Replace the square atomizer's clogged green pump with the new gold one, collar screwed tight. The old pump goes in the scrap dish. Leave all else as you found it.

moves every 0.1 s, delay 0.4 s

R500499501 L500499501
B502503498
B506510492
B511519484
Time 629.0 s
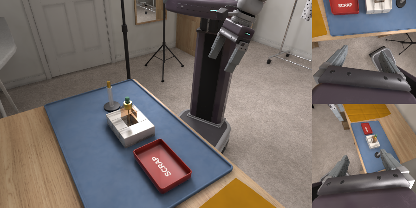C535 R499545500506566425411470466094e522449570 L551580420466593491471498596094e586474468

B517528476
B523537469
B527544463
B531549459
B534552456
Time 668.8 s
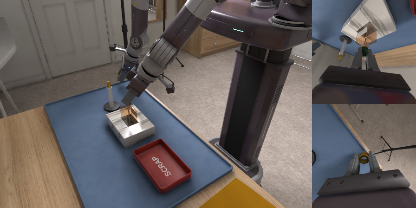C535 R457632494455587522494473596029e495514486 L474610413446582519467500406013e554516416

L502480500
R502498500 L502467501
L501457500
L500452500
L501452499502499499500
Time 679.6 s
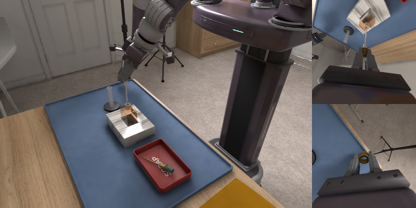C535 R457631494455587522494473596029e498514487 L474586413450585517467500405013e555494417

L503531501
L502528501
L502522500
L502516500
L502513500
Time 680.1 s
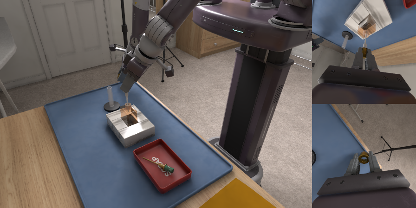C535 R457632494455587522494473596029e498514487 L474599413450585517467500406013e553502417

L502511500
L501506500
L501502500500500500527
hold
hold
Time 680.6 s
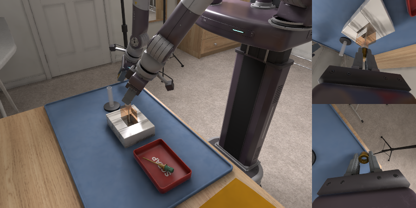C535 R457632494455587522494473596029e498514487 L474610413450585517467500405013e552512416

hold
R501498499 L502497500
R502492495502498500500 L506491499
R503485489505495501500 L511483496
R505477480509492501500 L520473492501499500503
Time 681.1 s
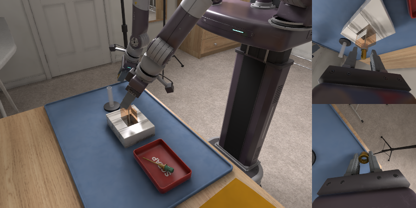C535 R457632494455587522494473596029e498514487 L474611413450585517467500405040e551514416

R506469471513489501500 L529468488501499499517
R508462463515488501500 L542473480503497497500
R508458458515488501500 L553482473504494495516
R509459454513490499500 L558487470505492494500
R510462452511492497500 L558488470506491495507
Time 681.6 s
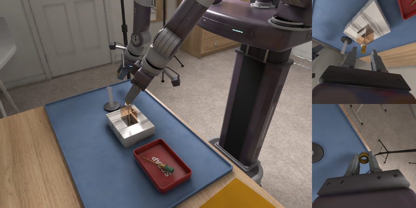C535 R458624488452584526485463592029e499510482 L480602411450585517468500405056e556508416

R511466450507495494500 L558488470506489496500
R512470447503497491500 L558488470506487497500
R513476444498498486500 L558488469505486498500
R514481442494499481500 L555488470505485499500
R516487439488497477500 L549489473504484500500
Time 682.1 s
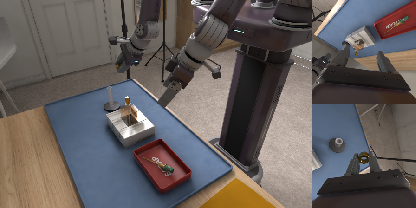C535 R463603464447577535468444576029e509495463 L509593396453587518481510402080e574494412

R517492438483495474500 L542491477503486500500
R515496442481493475500 L532493483502489500500
R512499451481493479500 L520495489501493500500
R507503467486495486500 L510497495500496500500
R503505482491497492500
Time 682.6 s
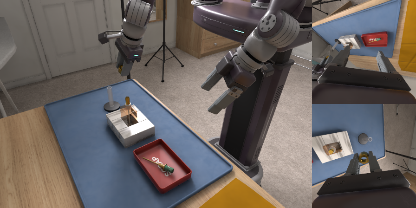C535 R471592432473593525449465579029e514488455 L538587379449585512509519402080e590485409

R502504493 L501499501
R501502499
R500501502
hold
hold
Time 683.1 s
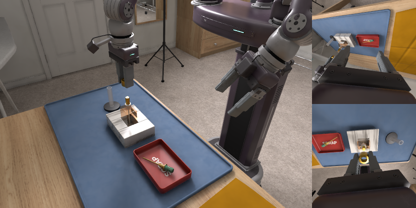C535 R476593413500600501437499578029e510492454 L545586375447585508518520404080e593481407

R500499501
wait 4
R500499502 L500499502
hold
R500499502
hold
hold
R500508501
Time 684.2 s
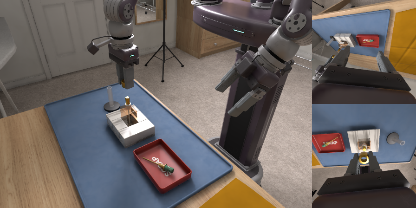C535 R476594413500600500437500578029e509493454 L545586375448585508518520404080e593481407

R500518501
R500522502
R500523502
R500520501
R501517501
R501515502
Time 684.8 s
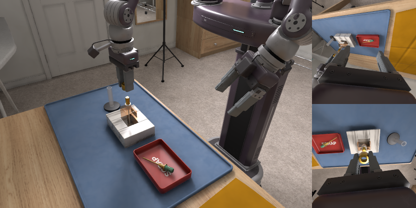C535 R475598413500600500437499578029e508496453 L545586375447585508518520404080e593481407

R500515501
R500514501
R501513501500503500500
R500507501499524500500
R500502501499547500500
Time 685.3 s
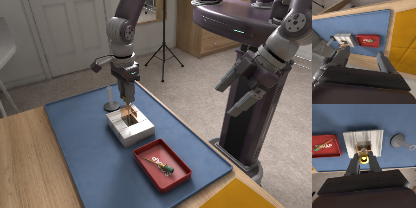C535 R475609413500600500437499578029e507504451 L545586375448585508518520404080e593481407

R500501502500558500500
R500501501500560500500
R501501501500560500500
R501501501500560500500
R501501501500560500500
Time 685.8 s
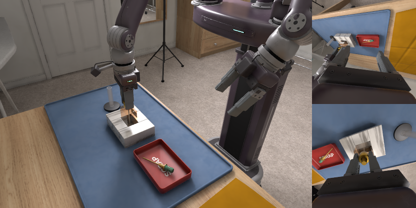C535 R475614413500600500468500595029e506508451 L545586375447585508518520404080e593481407

R500501501500560500500
R500501501500560500500
R500501501500560500500
R501501501500560500500
R500501501500560500500
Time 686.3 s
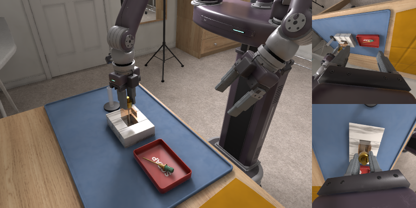C535 R475614413500600500571500570029e506508451 L545586375448585508518520404080e593481407

R500501501500560500500
R500501501500559500500
R500501501500560500500
R500501501500560500500
R500501502500560501500
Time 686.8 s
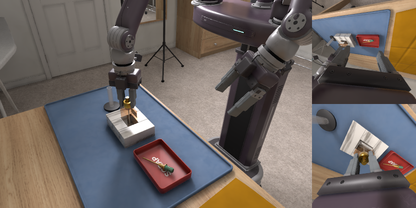C535 R475614413500600500594500465029e506508451 L545586375447585508518520404080e593481406

R501501502500560501500
R500501502500559500500
R500501502500559500500
R500501502500560500500
R501501502500560500500
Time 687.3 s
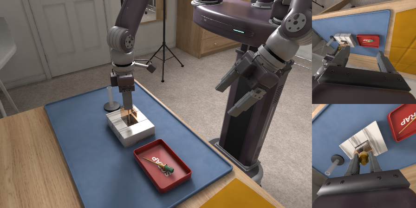C535 R475615413500600500510500400029e506509451 L545586375447585508518520404080e593481406

R500501502500560500500
R500501502500560500500
R501501502500560500500
R501501502500556500511
R501501502500535500500
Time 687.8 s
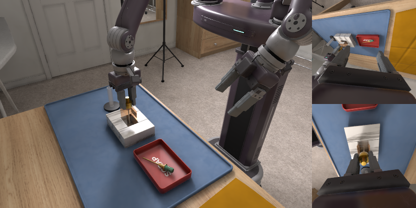C535 R475615413500600500415500448029e506509451 L545586375447585508518520404080e593481407

hold
R500498501500502500500
R500498501500496500500
R500499501500475500500
R501499501500453500500
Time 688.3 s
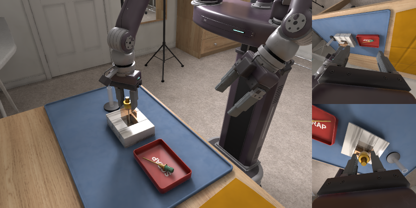C535 R475615413500600500409500541040e506509451 L545586375448585508518520404080e593481407

R501499501500442500500
R500499501500440500500
R500499501500441500500
R500499501500442500500
R500499501500441500500
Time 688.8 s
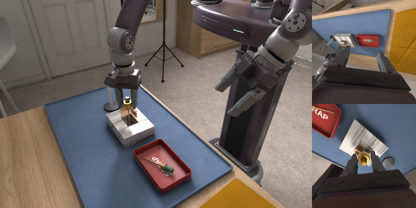C535 R475615413500600500400500507040e506509451 L545586375448585508518520404080e593481407

R501499501500440499500
R501498501500441499500
R500499501500441500500
R500499502500441500500
R501499502500441500500
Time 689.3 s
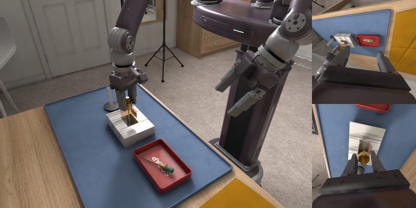C535 R475615413499600500450500413040e506509451 L545586375448585508518520404080e593481407

R501499501500442500500
R500499501500441500500
R500499501500440499500
R500499501500441500500
R501499501500441500500
